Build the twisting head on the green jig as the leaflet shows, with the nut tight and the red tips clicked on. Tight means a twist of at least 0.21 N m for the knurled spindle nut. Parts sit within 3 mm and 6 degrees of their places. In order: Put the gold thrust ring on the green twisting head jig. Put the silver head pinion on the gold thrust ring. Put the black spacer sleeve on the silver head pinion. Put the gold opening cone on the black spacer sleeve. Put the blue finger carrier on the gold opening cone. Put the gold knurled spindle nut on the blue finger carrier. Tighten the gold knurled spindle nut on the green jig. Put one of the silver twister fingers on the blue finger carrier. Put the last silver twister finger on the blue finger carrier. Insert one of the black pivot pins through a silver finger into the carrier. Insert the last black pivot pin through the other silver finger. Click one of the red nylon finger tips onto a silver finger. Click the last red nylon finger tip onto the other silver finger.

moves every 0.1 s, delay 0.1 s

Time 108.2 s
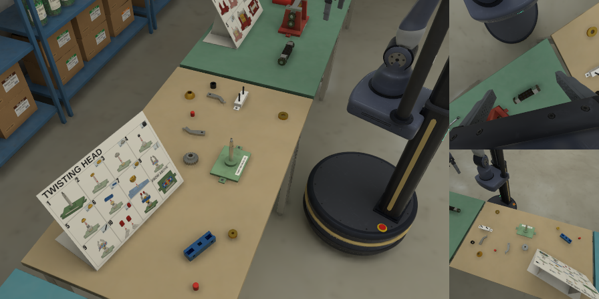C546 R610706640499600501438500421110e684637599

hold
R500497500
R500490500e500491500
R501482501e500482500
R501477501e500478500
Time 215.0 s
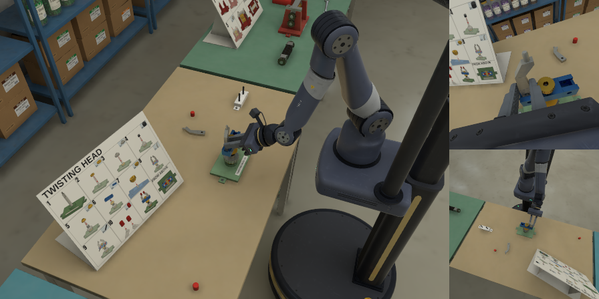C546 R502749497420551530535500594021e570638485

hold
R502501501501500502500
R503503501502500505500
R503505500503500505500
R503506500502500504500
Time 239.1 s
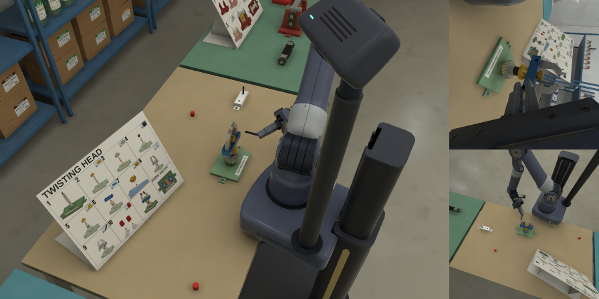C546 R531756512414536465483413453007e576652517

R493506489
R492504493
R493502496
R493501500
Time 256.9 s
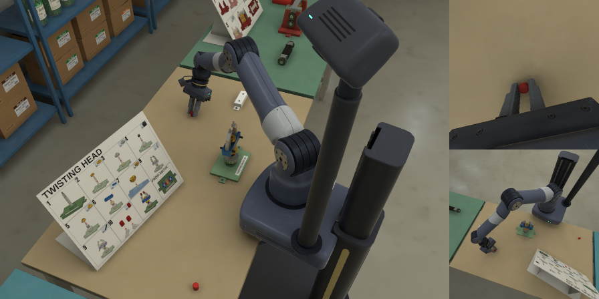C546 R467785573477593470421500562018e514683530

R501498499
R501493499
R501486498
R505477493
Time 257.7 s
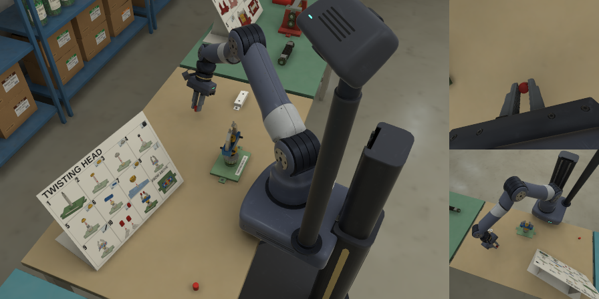C546 R473770565477593471421500562017e518668524

R535468453499499499500
R535467453499498499500
R534465455
R533464456499498500500
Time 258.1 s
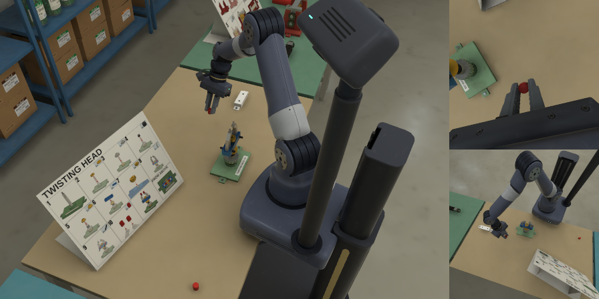C546 R488756545477593471420499560017e528647509

R533463456
R533461457
R532460458499498499500
R529464462
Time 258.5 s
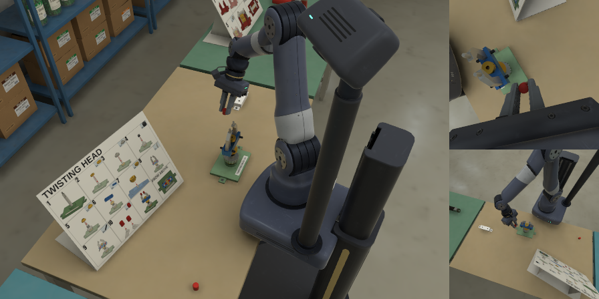C546 R502740526477593470419499559017e540632488

R524472468
R516486478
R509500488
hold
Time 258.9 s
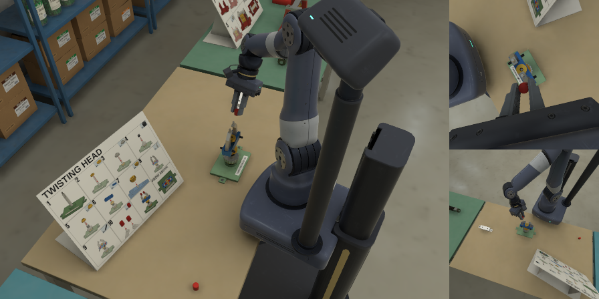C546 R511731514478593470419500558017e549626470

R501501500
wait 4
R500501501
hold
hold
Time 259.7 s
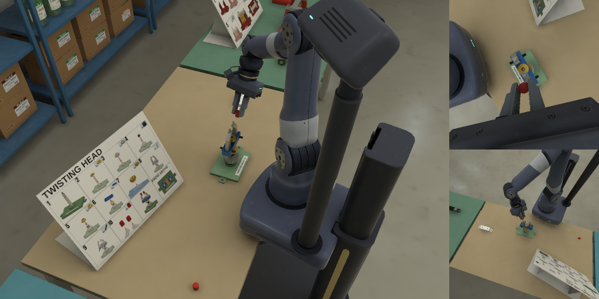C546 R512732514479593469419501558017e549626470

hold
R496500496
R492500491500500501500
R491501490
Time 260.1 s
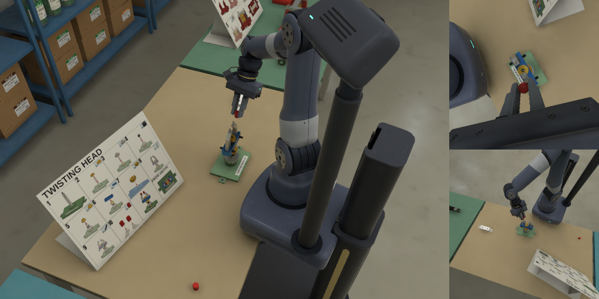C546 R510732513479593469419501558017e548626470

R493501493
R496503497
R499505499
R500507500
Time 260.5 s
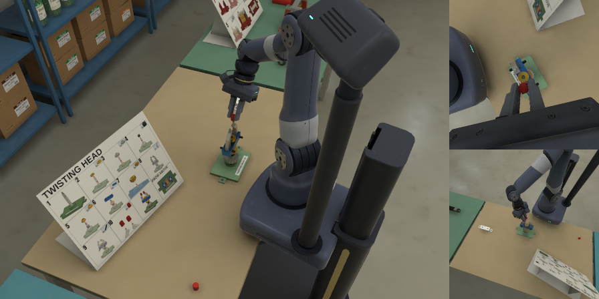C546 R508733510478592469419500558017e548626469

R501507500
R501508500
R500509500
R500510500
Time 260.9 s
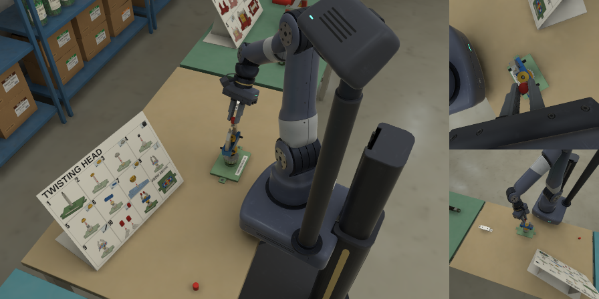C546 R508736510478592469419500558017e547626471

R500510500
R500509500
hold
hold
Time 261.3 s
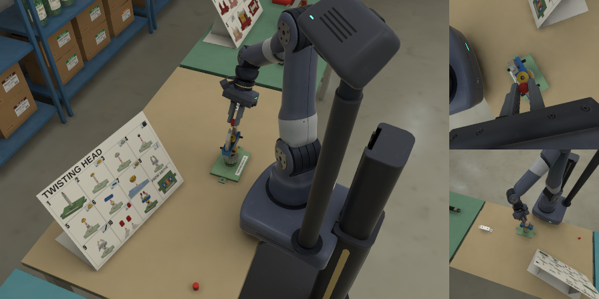C546 R508738510477592469419500558017e546626473

R500506500
R500508500
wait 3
R500503501
R500501501
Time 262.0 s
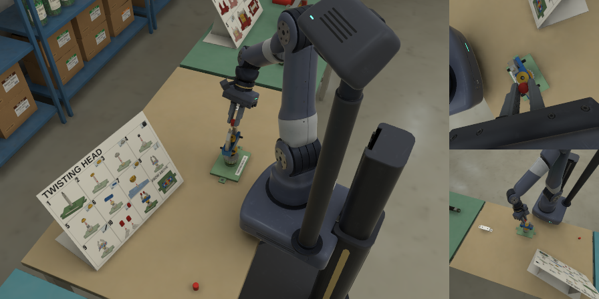C546 R508739510477592469419500558017e546627473

R500499500
R500497500
hold
hold
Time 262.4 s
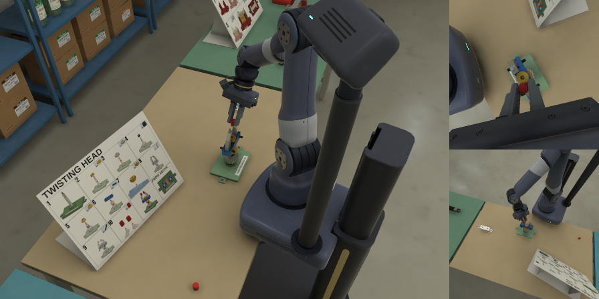C546 R508738510478593469419500558017e546627472

R500498500500500500515
hold
hold
hold
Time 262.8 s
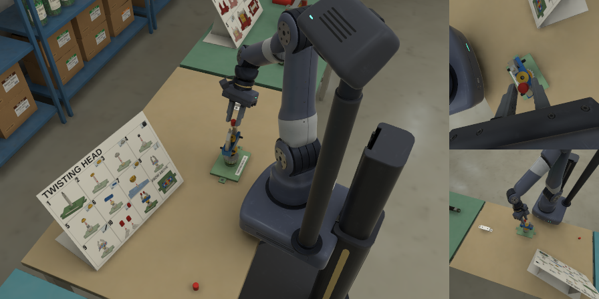C546 R508738510478593469419500558032e547626472

R501498501
R503491503
R504483505500499500500
R503480502501498500500
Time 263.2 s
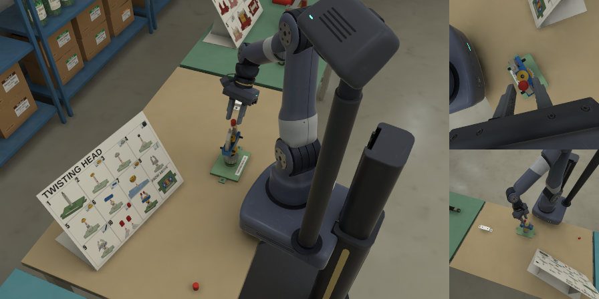C546 R508735511478593469418500558032e547626471

R500484494501496500500
R492494477502492500500
R485507461503488500500
R481516449504484499500
